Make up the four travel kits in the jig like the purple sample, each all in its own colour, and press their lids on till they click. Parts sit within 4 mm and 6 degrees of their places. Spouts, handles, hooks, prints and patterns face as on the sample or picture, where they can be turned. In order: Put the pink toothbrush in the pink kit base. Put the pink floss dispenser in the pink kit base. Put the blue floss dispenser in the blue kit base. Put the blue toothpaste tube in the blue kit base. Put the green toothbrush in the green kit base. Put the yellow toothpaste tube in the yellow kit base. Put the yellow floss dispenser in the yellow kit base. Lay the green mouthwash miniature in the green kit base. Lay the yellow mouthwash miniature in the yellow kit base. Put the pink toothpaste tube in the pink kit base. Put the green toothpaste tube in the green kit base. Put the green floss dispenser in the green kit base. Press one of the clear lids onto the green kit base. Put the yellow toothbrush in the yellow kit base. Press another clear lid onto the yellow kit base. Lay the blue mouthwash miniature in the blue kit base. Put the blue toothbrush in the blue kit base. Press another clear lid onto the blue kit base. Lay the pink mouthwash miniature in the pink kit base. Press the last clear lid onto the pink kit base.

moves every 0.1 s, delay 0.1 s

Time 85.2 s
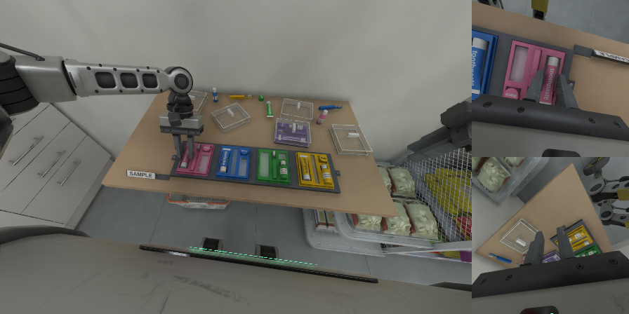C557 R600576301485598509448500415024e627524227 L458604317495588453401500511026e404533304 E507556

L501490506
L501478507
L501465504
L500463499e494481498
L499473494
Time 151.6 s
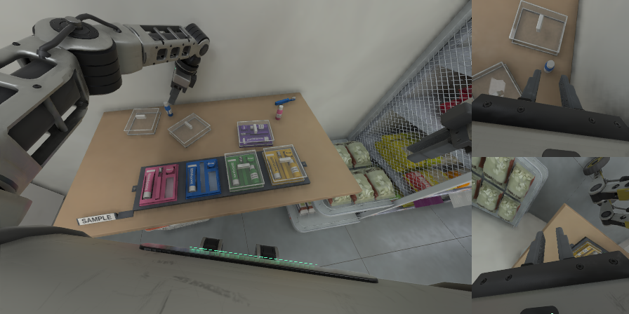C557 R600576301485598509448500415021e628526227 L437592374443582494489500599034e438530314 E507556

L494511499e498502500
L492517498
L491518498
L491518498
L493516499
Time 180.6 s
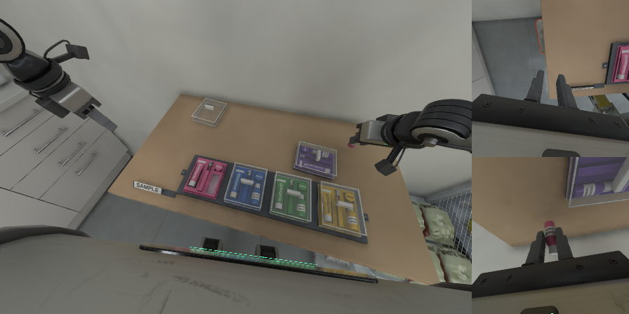C557 R585590324508588547402499519020e625522246 L413576324509598515585500448024e369527255 E507556

R442489484479500505500
R440495484478501505500
R440499483477501505500
R439501483476501506500
R439500483475501507500e461496548
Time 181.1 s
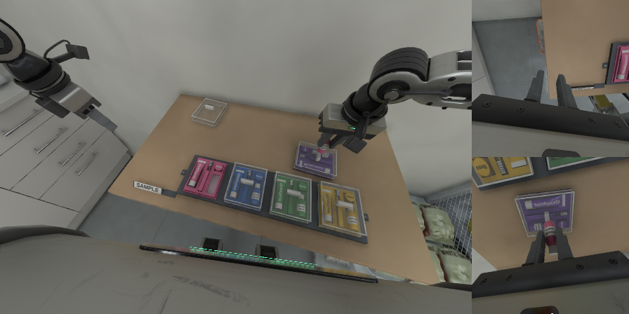C557 R550588314499600503402498521020e612516272 L413576324509598515585500448024e369527255 E507556

R439500482474501507500
R440500482474500506500
R440501482474500506500
R439500483475501506500
R439500483475501506500e451520527
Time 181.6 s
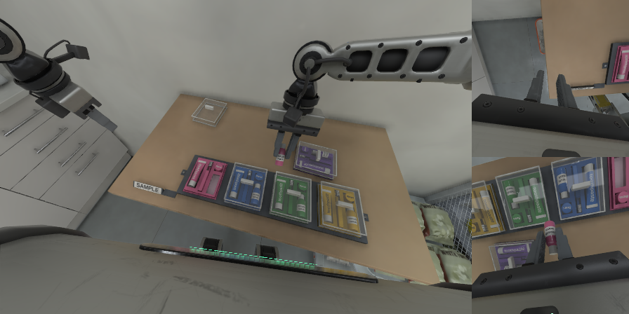C557 R518587305489590457403499523020e588521293 L413576324509598515585500448024e369526255 E507556

R440500483476501506500
R440502483477501506500
R440505483479501505500
R443511484481501504500
R454520487484501504500
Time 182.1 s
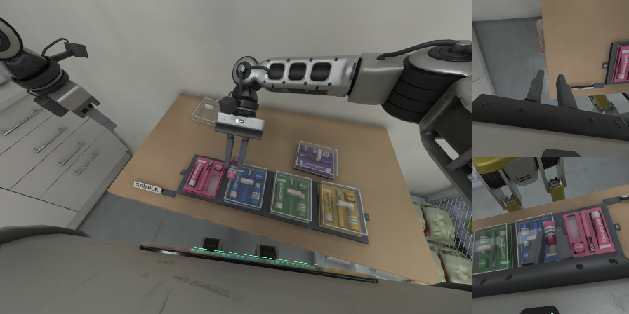C557 R489589297482567428403500525020e560536301 L413575324509598515585500448024e370526255 E507556

R468528491488500503500
R484526495494500502500
R494519498498500501500
R500510501
hold
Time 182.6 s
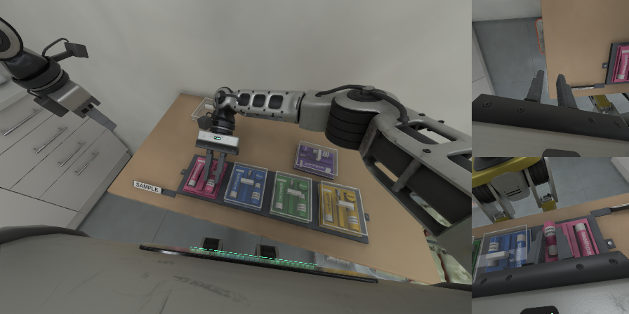C557 R480600294480557420403500524020e548547299 L413575324509598515585500448024e369526255 E507556

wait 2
R500500500
hold
R500501500500501500500
R501502501
R501503501
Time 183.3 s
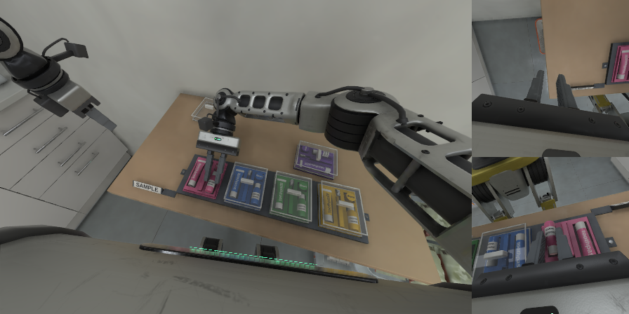C557 R481600294479558421403500525020e549547299 L413575324509598515585500448024e369526255 E507556

R500504500
R499505499e497499499
R500505500
R500503500
hold
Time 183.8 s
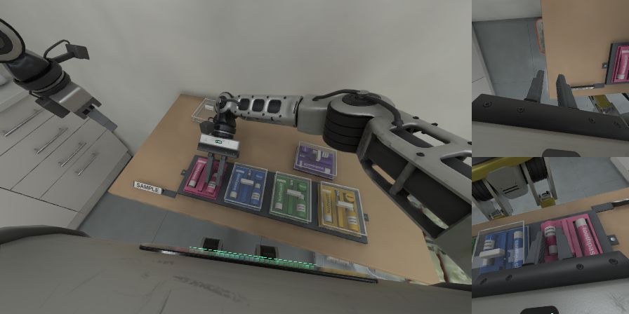C557 R481603294479558421403500525020e548548298 L413576324509598515585500448024e369526255 E507556

hold
R500500500500500500504
hold
hold
hold
R500499500 L501500501
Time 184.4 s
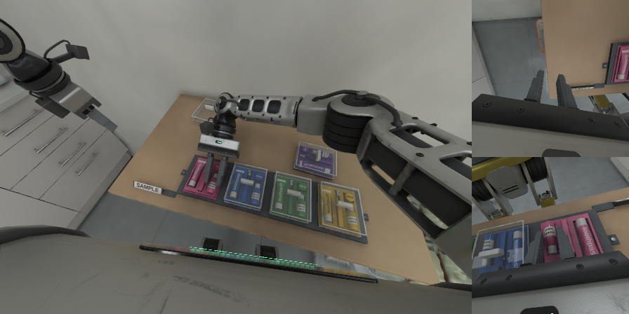C557 R481603294479558421403500525024e548548298 L413576324509598515585500448024e369527255 E507556

R500493500 L506500505500502501500
R501485500500502498500 L512500511500505501500
R504473501500508490500 L523500520499511502500
R509462501500515481500 L534500529499517503500e516505548
R520460502500522472500 L543500537499524505500e526503559
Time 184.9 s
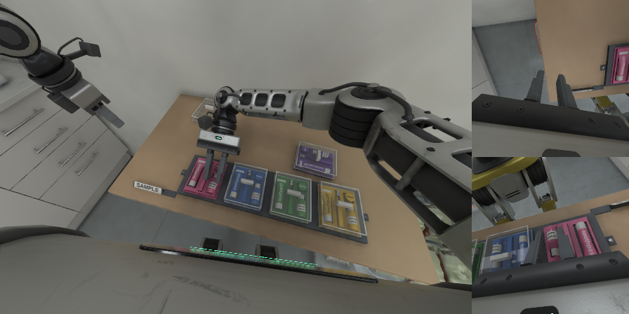C557 R482592294479561424408513536024e553540300 L423576332509599513576502435024e374529268 E507556

R531465502499527467500 L547500542500530506500
R538473502499531466500 L550500543499534506500
R539480502499533467500e538456492 L550501542499535506500
R539486502499534468500e533458489 L550503542499536505500
R539490502499535469500e530462486 L549506543498536504500
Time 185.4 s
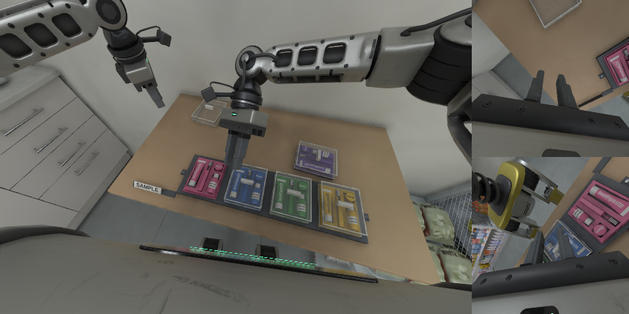C557 R501579296479573435463555574024e573517298 L448577354504600506525505403024e397530299 E507556

R538493502499536470500e526465484 L548512543498534504500
R537495502499536471500 L545519540498532503500
R536496502499537472500 L537528532498527502500
R536498502500538474500 L526534523499522502500
R535498502500539475500e523479478 L514530514500514501500
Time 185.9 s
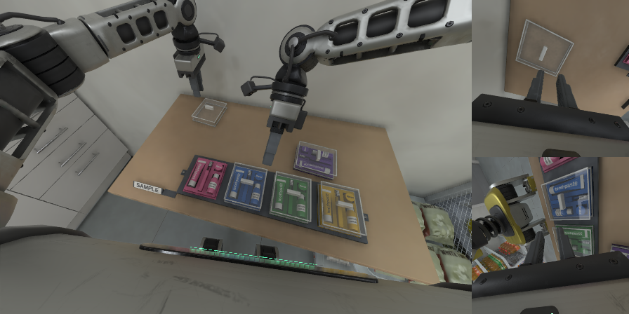C557 R521576297480583449546554570024e586500288 L469588373500600500471500404024e429533313 E507556

R535499502500540476500e527490478 L505522506500508500500
R535500502500541478500e531499478 L500512502
R534500502500542480500e534506476
R534500502500543481500e533510475
R535500502500543482500e530511474
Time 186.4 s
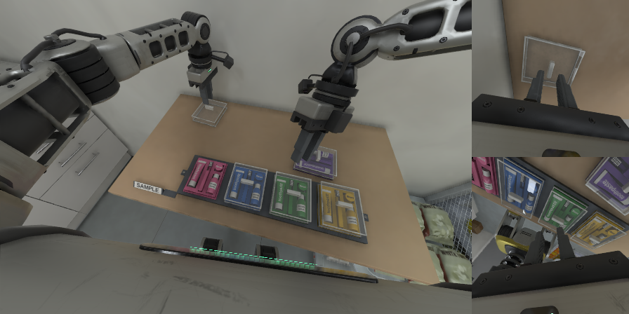C557 R539576298480591464596525512024e603500276 L471594374500600500464500407024e432535313 E507556

R535500502500543483500e529511472
R535500502500544485500e526510471
R536500502501545487500e525512468
R536500502501545488500e525517467
R537500502501546490500e522518466
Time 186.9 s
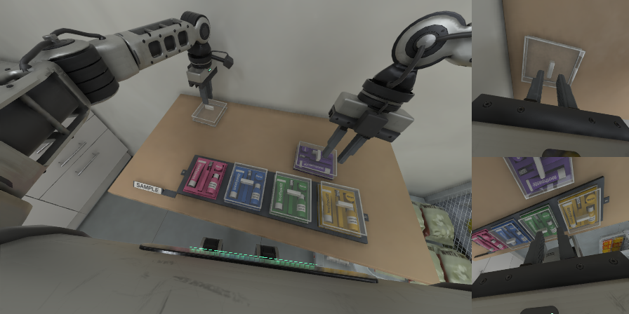C557 R557576299482596479582503443024e617506259 L471594374500600500465500406024e432535313 E507556

R538500502500546492500e519517465
R540500502501546493500e516518464
R541500503501546494500
R544500502501546496500
R545500502501545498500
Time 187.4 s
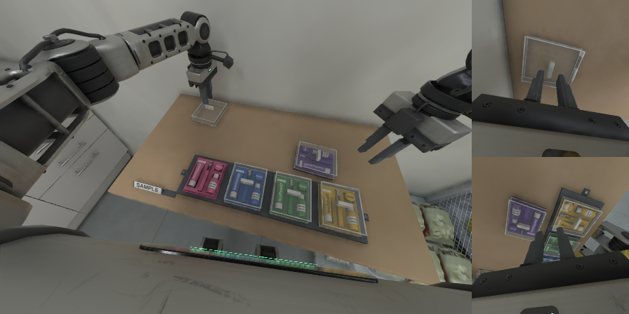C557 R578576300484599496512498401024e626516240 L471593374500600500465500406024e432535313 E507556

R545500502502542499500
R542500503502536500500
R532500502501525501500
R520500501500515500500
R509500501500507500500
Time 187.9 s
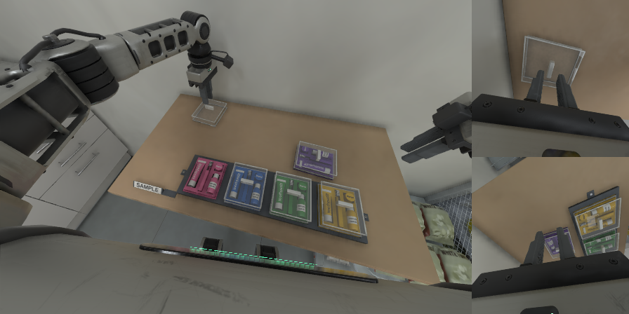C557 R598576301485598508451500413024e627524227 L471593374500600500465500406024e432535313 E507556

hold
R500500500
hold
L500501500
L500507500
L501514500500501500500
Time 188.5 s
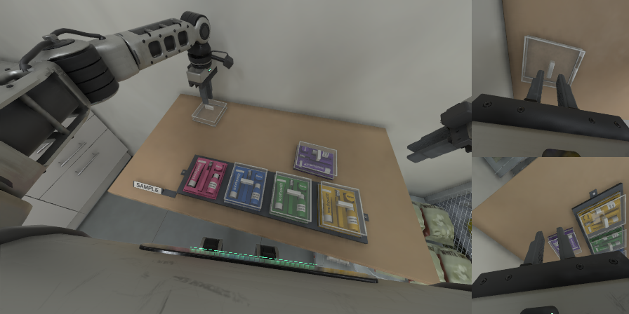C557 R600576301485598509447500415024e627524227 L471595374500600500465500406024e432536313 E507556

L501518500
L500517500
L500513500
L500508500
hold
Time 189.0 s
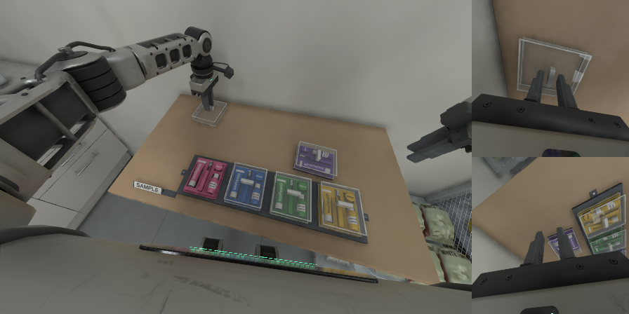C557 R600576301485598509448500415024e627524227 L471602374500600500464500407024e434539313 E507556

hold
L500500500500500500483
hold
hold
hold
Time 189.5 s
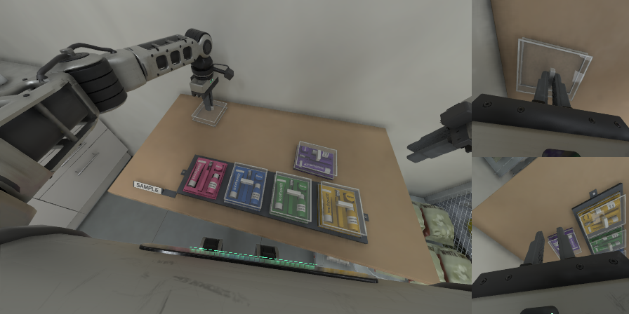C557 R600576301485598509448500415024e627524227 L471602374500600500464500407008e434540313 E507556

hold
L500500500500500500497
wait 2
L500493500
L500485497
L500476487500499500500
L501472474e470487496
L502477459500498500500e463489493
L503486448500497500500
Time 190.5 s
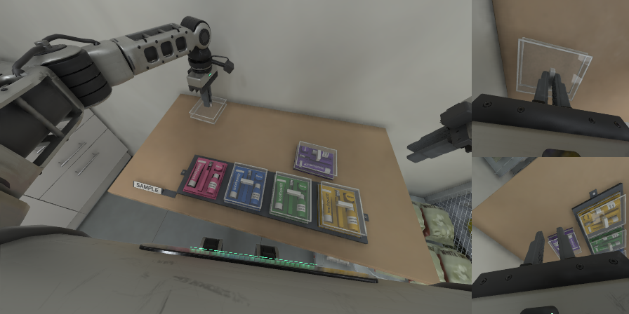C557 R600576301485598509448500415024e627524227 L472592364500600501465501406008e422535311 E507556

L503493441499497500500
L503497437499497500500
L503500435499497500500
L503501435499497500500e479502489
L503501436499497500500e484500491
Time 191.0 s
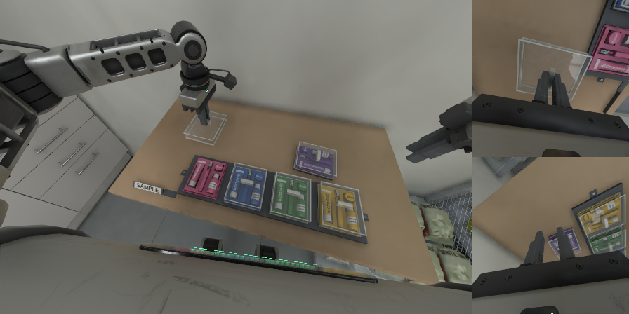C557 R600576301485598509448500415024e627524227 L473590335500600501470501405008e406536304 E507556

L504500436499497500500
R500500500 L503502441499497500500
L503505449
L502509465499499500500
L501511482499499500500
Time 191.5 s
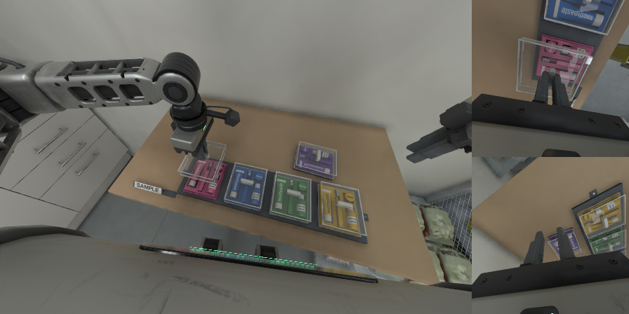C557 R600576301485598509448500415024e627524227 L475591305500600501474500403008e403539302 E507556

L501509493
hold
hold
L500500501
hold
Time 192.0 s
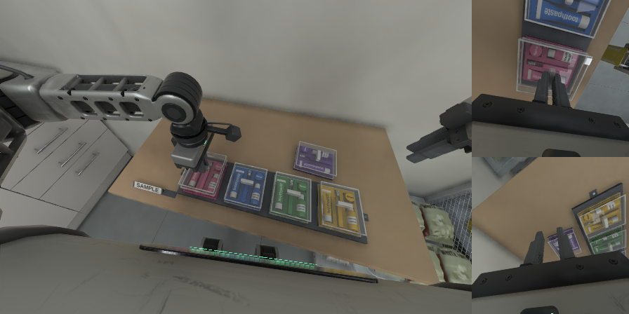C557 R600576301485598509448500415024e627524227 L475594302500600500475500403008e403540302 E507556

L500503501
L500507501
L500509500
L500509500
L500508500
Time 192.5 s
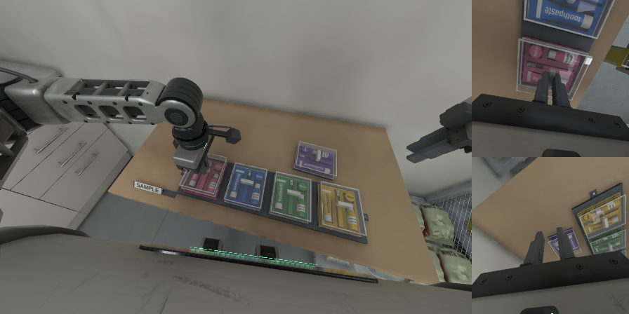C557 R600576301485598509448500415024e627524227 L475597302500600500475500403008e403542301 E507556

L500507500
L500507500
L500506500
L500504500
hold
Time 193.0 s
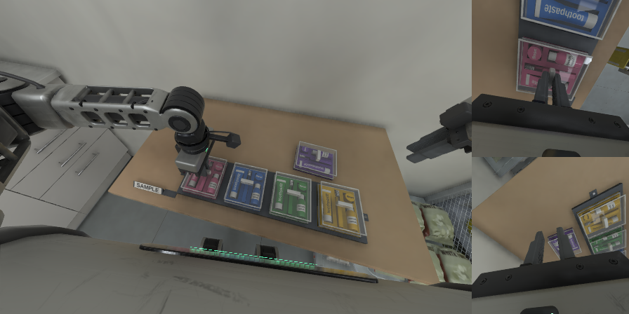C557 R600576301485598509448500415024e627524227 L475600302500600500475500403008e403543301 E507556

hold
L500501500500500500500
L500500500500500500513
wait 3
L500499500
L500494500
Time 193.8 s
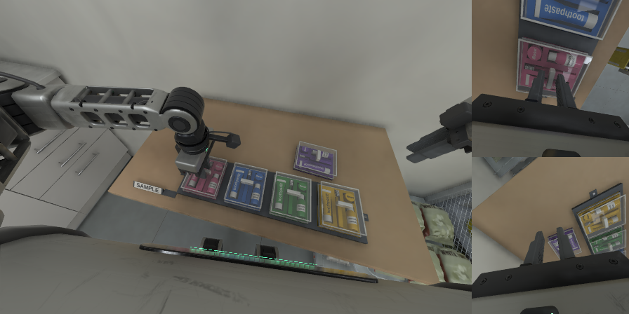C557 R600576301485598509448500415024e627524227 L475600302500600500475500403021e403543301 E507556

L499486500501499500500
L496473502501494499500
L490463504501488499500
L475460509502480498500
L459465514503473498500e460477471
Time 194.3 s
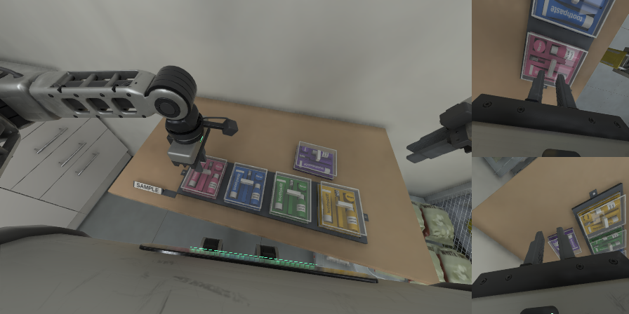C557 R600576301485598509448500415024e627524227 L472587303501600502487502401021e397536298 E507556

L449474517503469497500
L445483519502466496500
L443491520502465495500
L442495521502464495500
L441497521502465495500
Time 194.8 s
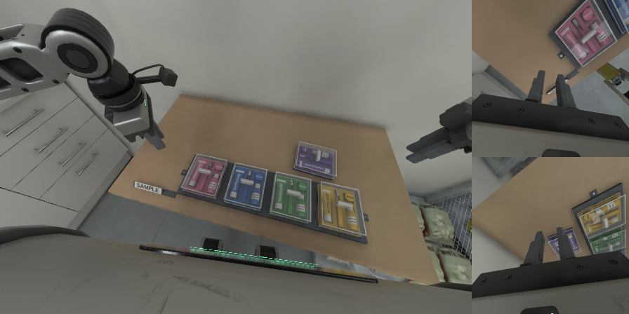C557 R600576301485598509448500415024e627524227 L444577313506599509546505411021e376529273 E507556

L442499520502468495500
L448500518502474495500
L456500516501480496500
L469500512500487498500
L481500507500493499500
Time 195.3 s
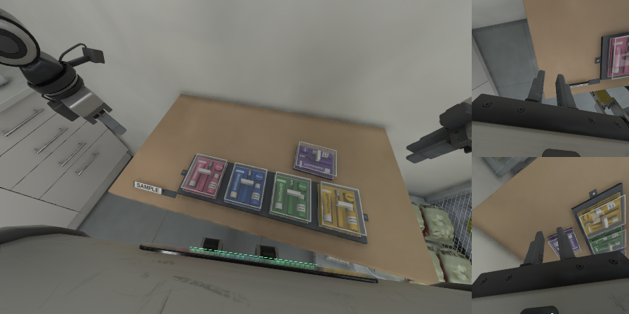C557 R600576301485598509448500415024e628524227 L417576322509599514583501444021e370527256 E507556

L491500503
hold
hold
hold
hold
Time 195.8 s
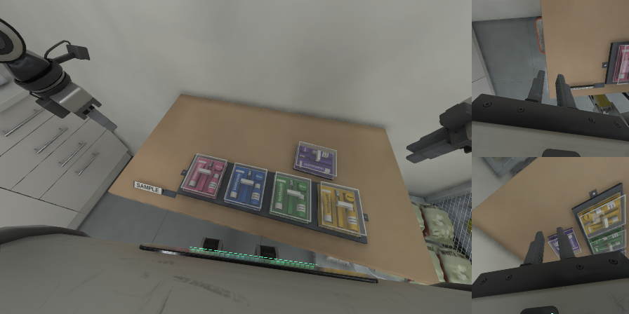C557 R600576301485598509448500415024e627524227 L413576324509598515585500447021e369527255 E507556

hold
hold
hold
hold
hold
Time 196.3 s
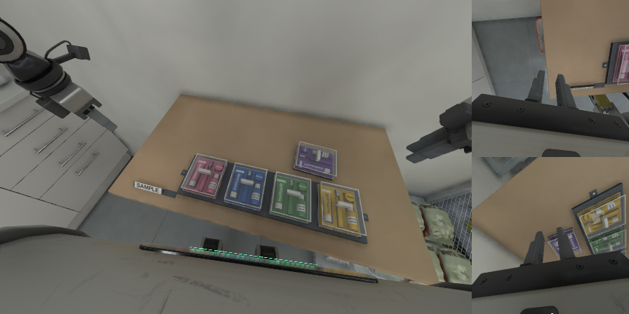C557 R600576301485598509448500415024e627524227 L413576324509598515585500447021e370527255 E507556

done
